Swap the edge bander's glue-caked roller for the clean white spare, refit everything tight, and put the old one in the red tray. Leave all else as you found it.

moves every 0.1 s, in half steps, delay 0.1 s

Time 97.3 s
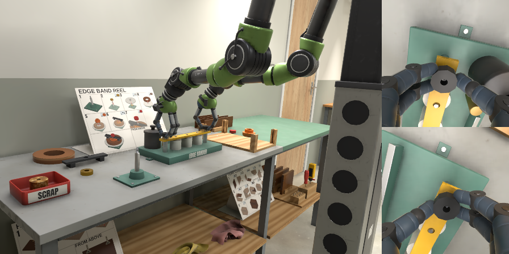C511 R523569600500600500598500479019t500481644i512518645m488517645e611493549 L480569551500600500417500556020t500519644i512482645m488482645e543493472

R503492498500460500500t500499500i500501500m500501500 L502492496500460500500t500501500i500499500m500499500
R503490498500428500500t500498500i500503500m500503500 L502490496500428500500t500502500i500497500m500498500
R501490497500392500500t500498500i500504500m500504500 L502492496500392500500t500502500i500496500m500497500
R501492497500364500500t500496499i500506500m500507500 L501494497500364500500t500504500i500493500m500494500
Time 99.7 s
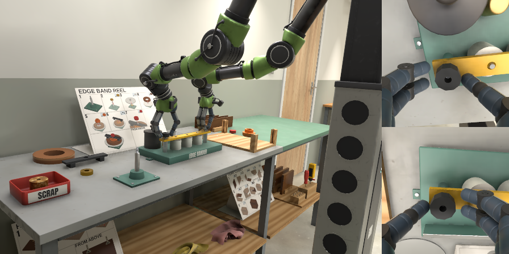C511 R523568599500600497456498410039t500471645i512527646m488527647e592487553 L480568550499600497574502567039t500529645i512473647m488473646e527487482

R501500502505346504500 L502500503506346501500
R499500503503356505500 L502500503507356503500
R496498505506384506500 L499498506507384503500
R497498507506426506500 L500498507508426505500
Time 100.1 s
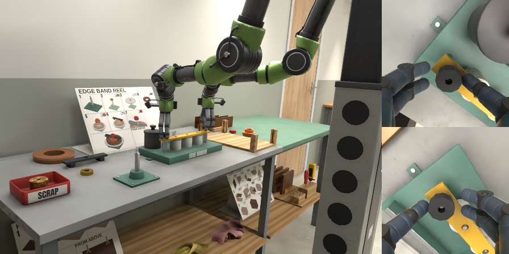C511 R524569599502600498539497408039t500471646i512527646m488527647e606492548 L481569550501600497499503600039t500529645i512473647m488473646e538492473

hold
L501498502
L500498500501496502500
hold
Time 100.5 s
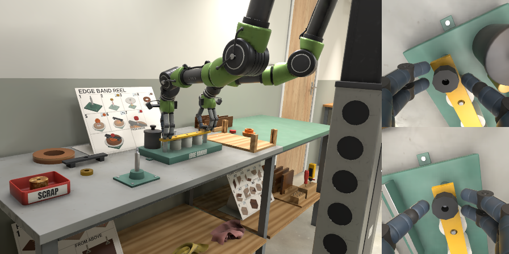C511 R524569600501600500566500425039t500471645i512527646m488527647e609493547 L481569551500600500467500594039t500529645i512473647m488473646e541493470

hold
L502498499
Rt500508500i500492500m500492500 Lt500492500i500508500m500508500
Rt500512500i500488500m500489500 Lt500489500i500511500m500511500
R500500500498502501500t500503499i500498499m500497499 L502500499500502500500t500495500i500504500m500504500
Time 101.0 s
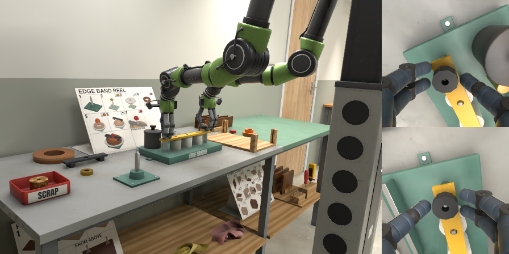C511 R524569600500600500566500425031t500475646i512524647m488523647e610493547 L480569551500600500467500594031t500525645i512477647m488476646e541493470

R500500500498506501500t500513495i500491497m500490497 L502500499500506500500t500493497i500506498m500505498
R502500499500524500500t500525488i500483493m500482492 L502500499500524500500t500481491i500514494m500514494
R502498499500556500500t500531483i500476490m500475489 L502500499500556500500t500470484i500523489m500523490
R502498496500592500500t500529484 L503498498500592500500t500470484i500523490m500523490
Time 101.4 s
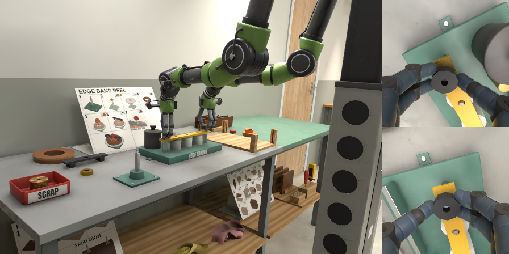C511 R523569600500600500561500421021t500481644i512518645m488519645e609493547 L480569551500600500473500596021t500520644i512482645m488481645e541493471

R502498496500624500500t500529485i500477490m500476490 L502498496500624500500m500524491
R504496495502646499500 L502496496502646499500t500471485
R504496495502658499500 L502496496502658499500
R504496495503664498500 L502496496503664498500m500523490
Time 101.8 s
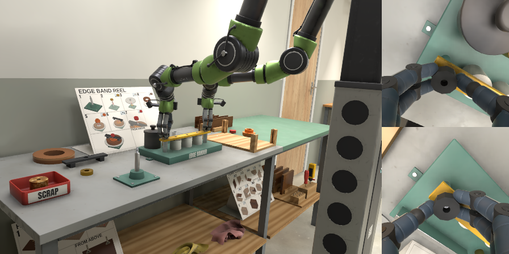C511 R524569600500600498501498400020t500481644i512518645m488518645e602491549 L481569551499600498536502593020t500519643i512483645m488482645e535491475

R504496495503664498500 L502496496502664496500
R504496495502664496500 L502496496501664497500
R504496495501664497500 L501496494500664496500
R501496494500664496500 L501496494498664497500
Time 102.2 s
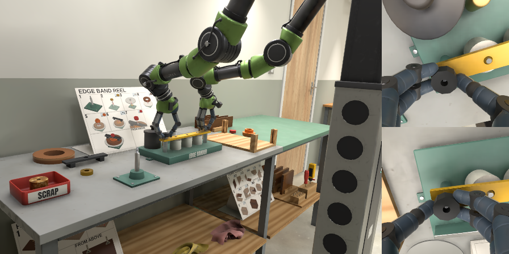C511 R524569600498600500423498436020t500481644i512518645m488518645e587484555 L481569551498600500595502531019t500519643i512483645m488482645e523484486

R501496494498664497500 L501496494498664497500
R501496494498664497500 L501496494498664497500
R501496494498664497500 L498496494498664497500
R501496494498666497500 L498496494497666499500
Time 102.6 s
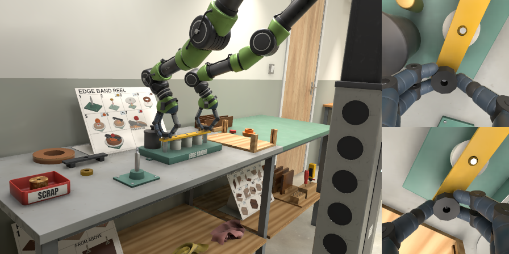C511 R524570600499600501402499518020t500481644i512518645m488518645e575474565 L481570551499600501584501446019t500519643i512483645m488482645e516475499

R501496494497666499500 L498496494497666499500
R500496496497666499500 L500496496497666502500
R500496496498664501500 L498496497497664502500
R500496496498664501500 L498496497497664502500
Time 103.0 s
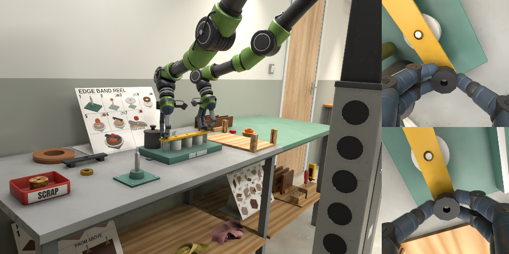C511 R524570600500600502452499588020t500481644i512518645m488518645e578474570 L481570551500600502511502401019t500519643i512483645m488482645e521475503

R498496497497664502500 L498496497497664502500
R498496497497666502500 L498498497498664504500
R498496497498664504500 L499496498499664503500
R499496498499664503500 L499496498499664503500
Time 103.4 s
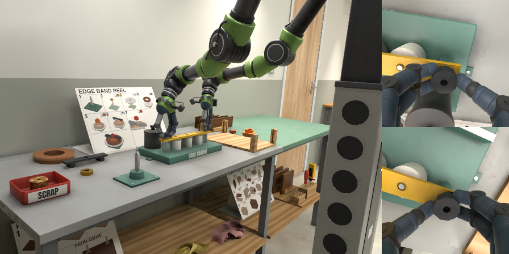C511 R523570600501600501538498592020t500481644i512518645m488518645e592483566 L480570551501600501430501429019t500519643i512483645m488482645e532484494

R501496497499664503500 L499496498499664503500
R501496497499658503500 L499496498500658504500
R501496497500648504500 L502496499500648504500
R501496497500632504500 L502496499502632503500
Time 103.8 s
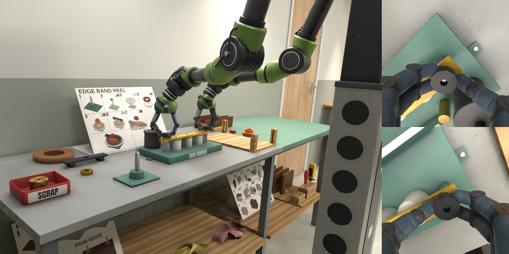C511 R523570600502600500596498529020t500481644i512518645m488518645e605491555 L480570551502600499400502509019t500519643i512483645m488482645e540491480

R501496497502594506500 L500496500502594503500
hold
R501496497502522503500
Lt500475488i500520492m500522491
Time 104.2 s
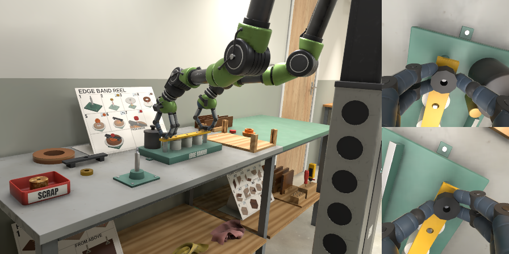C511 R523570600500600499598500480020t500481644i512518645m488518645e610493550 L480570551500600499417501555020t500519643i512483645m488482645e543493473

L502496499503502501500t500480492i500516494m500518493
Rt500528486i500476489
Lt500476489i500519492m500521491
Rt500522491i500482493m500482493 Lt500480491i500516494m500517493
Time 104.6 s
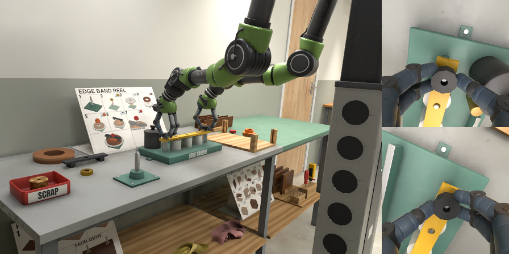C511 R523570600500600500598500478020t500481644i512518645m488518645e611493549 L480569551500600500418500557020t500519644i512483645m488482645e543493472

R502494496500496500500t500508497i500494498m500494498 L501496497500496500500t500493497i500505498m500506498
R502494496500488500500t500499500i500501500m500501500 L502494496500488500500t500501500i500499500m500499500
R502492496502460499500t500498500i500502500m500502500 L502492496500460500500t500502500i500498500m500498500
R503488498502426499500t500498500i500503500m500503500 L502488496500428500500t500503500i500497500m500497500
R503490498502390499500t500497500i500503500m500504500 L503490498500390500500t500503500i500496500m500497500
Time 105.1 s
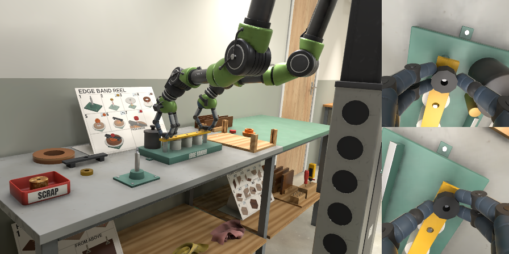C511 R523569600500600500599500484025t500478644i512520646m488520646e610493549 L480569551500600500414500551025t500522644i512481646m488479646e543493472

R503494498500362500500t500495500i500505500m500506500 L503494498500364500500t500505500i500493500m500495500
R502496499498346501500t500494501i500505501 L500496500498346501500t500506501i500494501m500495501
R497496499497340502500t500496501 L497498499498340501500
R497496499496338500500t500499501m500502501 L497498499497336502500t500501501
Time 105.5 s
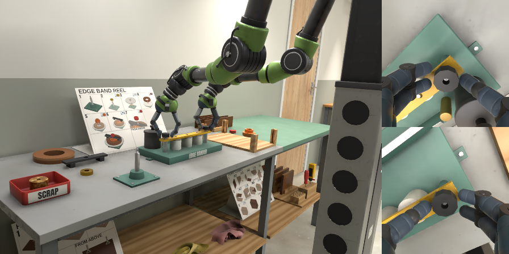C511 R524568599501600502588498548035t500473645i512525646m488525646e605491556 L481568551502600501401502489036t500527644i512474646m488475646e540491480

R498496497496336500500i500501500 L499498498497336502500
R500494496497336499500i500501500 L501496497496336500500
R503494493496336498500 L501494494497336499500
R504494495498336497500 L503494493496336498500
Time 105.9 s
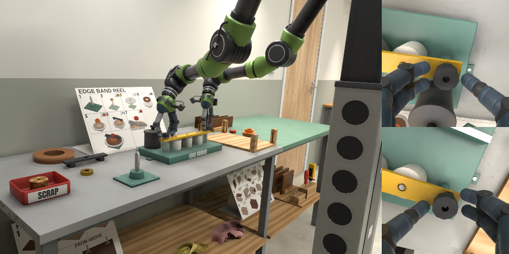C511 R523569600499600502518499598038t500472645i512527646m488528647e591483566 L480569552500600502446501416038t500529645i512473647m488473647e531483495

R504494495498336497500 L505494492498338497500
R504494495500336496500 L503494493498338497500
R506494494500336496500 L503496493500336496500
R507494496502336496500 L503496493500336496500
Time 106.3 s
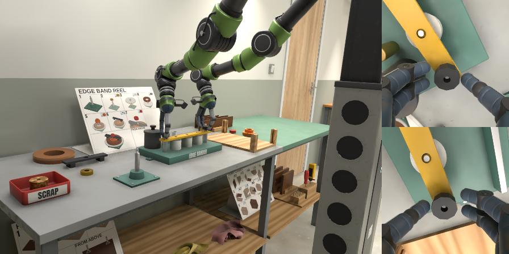C511 R523569600498600500436499576038t500472645i512527646m488528647e578474570 L480568551498600501531501405038t500528645i512473647m488473647e521474503

R507496496502336496500 L506496494500336496500
R506496498503336498500 L506496494502336496500
R506496498503336498500 L505496497502336496500
R506496501503336498500 L506498498503336498500
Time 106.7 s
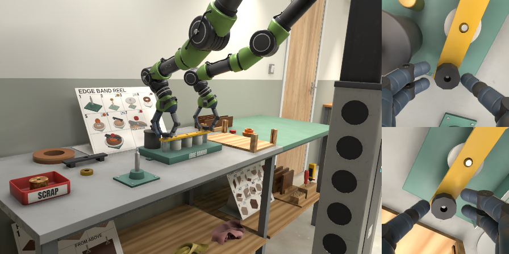C511 R523568599498600499400498499038t500472645i512527646m488528647e577476564 L480568551498600499593502463038t500528645i512473647m488473647e517476498

R506496501504336500500 L506498498503336498500
R504498502504336500500 L507498500503334498500
R504498502506336501500 L504496500506334498500
R504498502506334501500 L506498501506334498500
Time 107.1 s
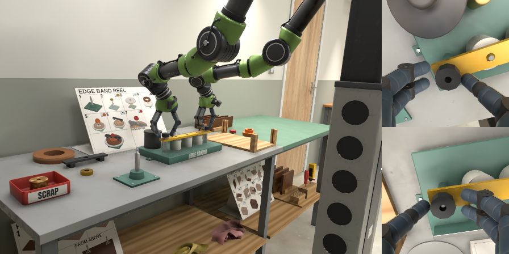C511 R523568599499600497437497422038t500472645i512527646m488528647e588485554 L480568551498600498587502549038t500528645i512473647m488473647e524485485

R504500502506336501500 L506500501506336501500
R504500502505344504500 L504502502506346501500
R502502503505356504500 L504502502506356501500
R498500504506386506500 L500500504507384503500
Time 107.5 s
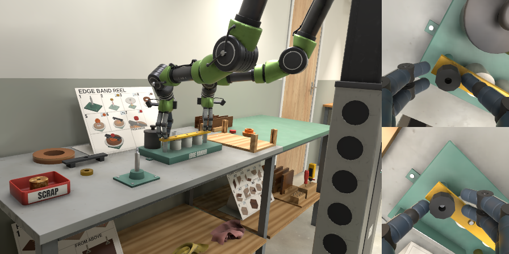C511 R524569599502600497520497402039t500472646i512527646m488528647e603491549 L481569550500600497518503598038t500528645i512473647m488473647e536491474

R496498505506428506500 L500500504507426503500
R498498504503464505500
hold
hold
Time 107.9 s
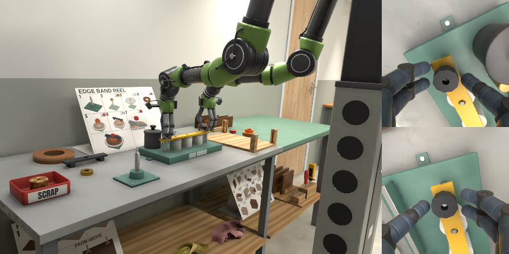C511 R523569600501600500565499424039t500472646i512527646m488528647e609493547 L480569551500600500468500595038t500528645i512473647m488473647e541493471

hold
hold
hold
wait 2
L501498497
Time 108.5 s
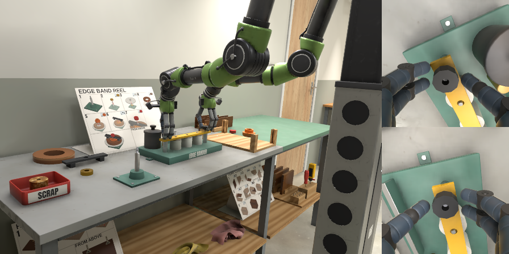C511 R523569600500600500566500425039t500472646i512527646m488528647e610493547 L480569551500600500467500594038t500528645i512473647m488473647e541493470

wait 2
Rt500509500i500492500m500491500 Lt500492500i500508500m500509500
Rt500504499i500498500m500497499 L500500500500502500500t500496499i500502499m500503499
R502500499500504500500t500514495i500489497m500488496 L500500500500504500500t500486496i500511497m500511497
R502500499500512500500t500501500i500495500m500495500 L500500500500512500500t500501500i500505500m500505500
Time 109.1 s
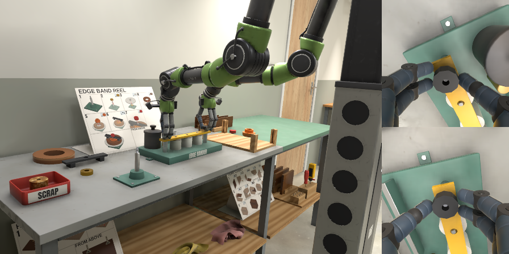C511 R523569600500600500566500425029t500477645i512523646m488523646e610493547 L480569551500600500467500594029t500524645i512477646m488478646e541493470

R502500499500540500500t500498501m500497501 L502498499500538500500i500503501m500503501
R503498498500572500500t500506498i500497499m500496499 L503498498500572500500t500496499i500501500m500503499
R502500499500608500500t500521491i500488495m500487494 L503500498500610500500t500481493i500511495m500512495
R501500502502636499500t500532483i500480491m500479490 L502500499500636500500t500470486i500520491m500521491
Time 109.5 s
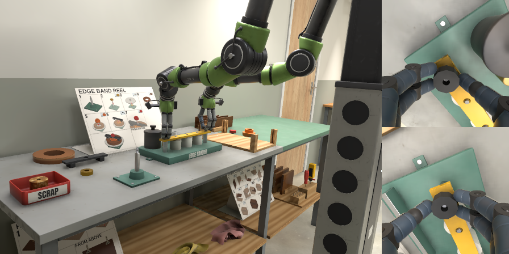C511 R524569600500600499547499412023t500477645i512518646m488518646e608493547 L481569551500600499490501599024t500523645i512482646m488482646e540493471

R502498499502654499500t500532483i500480491m500480491 L502498499502654499500t500468484i500521491m500522490
R503496498503662498500i500479491m500479491 L503496498502660499500m500523490
R503496498503664498500t500530485 L502496496502664499500
R503496498502664496500 L502496496501664497500
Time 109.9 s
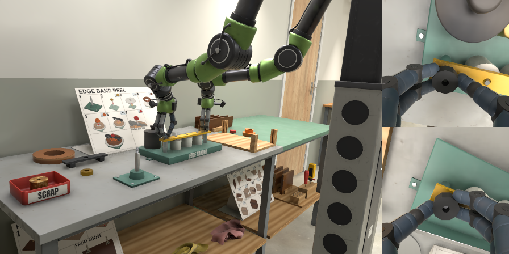C511 R524570600499600499468498405020t500480643i512517645m488517645e597489551 L481570551498600499565502576020t500520644i512484645m488483645e531489478

R504496495501664497500m500479492 L502496496500664496500
R504496495501664497500 L501496494498664497500
R504496495500664496500 L501496494498664497500
R503496493498664497500 L501496494498664497500
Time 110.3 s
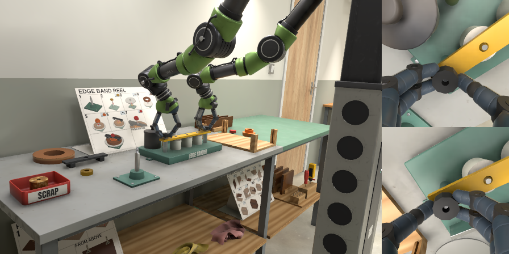C511 R524570600498600500406498465020t500480643i512517645m488517645e582480558 L481570551498600501600502498020t500520644i512484645m488483645e520481491

R503494493498664497500 L500496493496664498500
R501496494496664498500 L500496493496664498500
R501496494496664498500 L500496493496664500500
R501496494497664499500 L500496493496664500500
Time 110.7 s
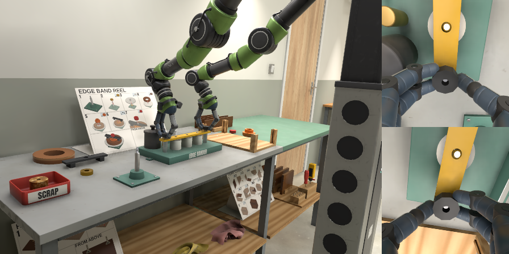C511 R524570600499600501414498550020t500480643i512517645m488517645e574472568 L481570551500600502562501421020t500520644i512484645m488483645e516473503

R501496494497664499500 L498496494497664502500
R500496496496664500500 L498496494497664502500
R500496496497664502500 L498496494498664501500
R500496496497664502500 L497496495497664502500
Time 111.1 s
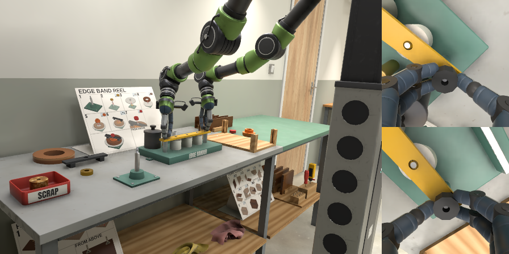C511 R524570600500600502484498599020t500480643i512517645m488517645e583477570 L481570551501600501478502403020t500520644i512483645m488483645e525478501

R500496496497664502500 L497496495498664504500i500522490
R498496497498664504500 L498496497499664503500
R498496497499664503500 L498498497499664503500
R499496498499662503500 L498498497499662503500
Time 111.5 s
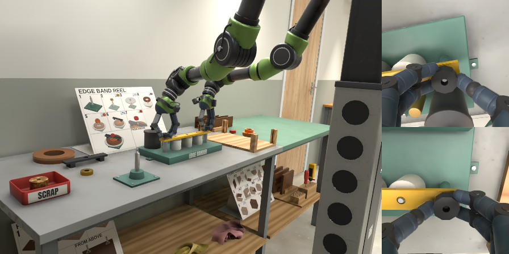C511 R524570600502600501567498575020t500481643i512517645m488517645e597487562 L480570551502600500410502456019t500519643i512483645m488482645e536487488

R501496497500654504500 L498496497502652503500
R501496497500644504500 L501496497502642503500
R499496498502614506500 L499496498503614505500
R499494498502572506500 L499496498503574505500
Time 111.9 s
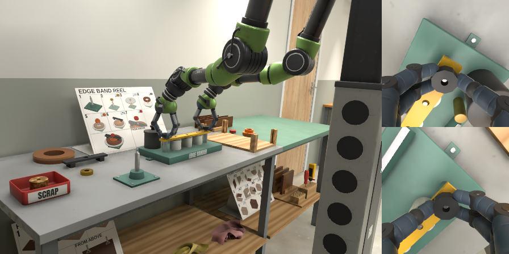C511 R523570600502600499600498501020t500480643i512517645m488517645e608492552 L480570551502600499407502536019t500520644i512483645m488482645e541492476

R501494497503536505500
hold
hold
Ri500478490
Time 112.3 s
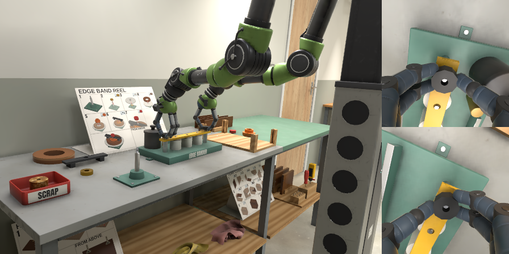C511 R523570600500600499598500478020t500480643i512517645m488517645e610493549 L480570551499600499418500557020t500519644i512483645m488482645e543493472

hold
hold
R501494497500496500500t500516494i500488496m500489496 L501494497502494499500t500485494i500512496m500513496
R502492496500486500500t500501500i500499500m500499500 L501494497502486499500t500499500i500501500m500501500
R502490496500460500500t500499500i500501500m500501500 L502490496502458499500t500501500i500499500m500499500
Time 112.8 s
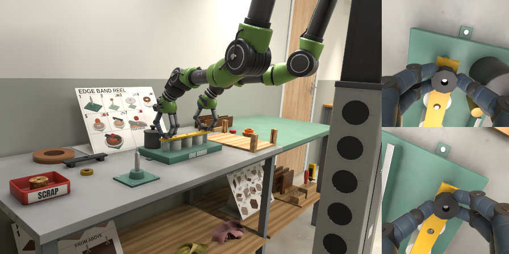C511 R523570600500600500598500479021t500480644i512518645m488517645e610493549 L480570551500600499417500556021t500520644i512483645m488482646e543493472

R502488496501428502500t500498500i500502500m500503500 L502488496502426499500t500502500i500498500m500498500
R501490497500390500500t500498500i500503500m500504500 L502490496502390499500t500503499i500497499m500497499
R502492499500364500500t500498500i500503500 L502494499500362500500t500504500i500493500m500495500
R500496500498346501500t500499499 L500496500498346501500t500506501i500493501m500494501
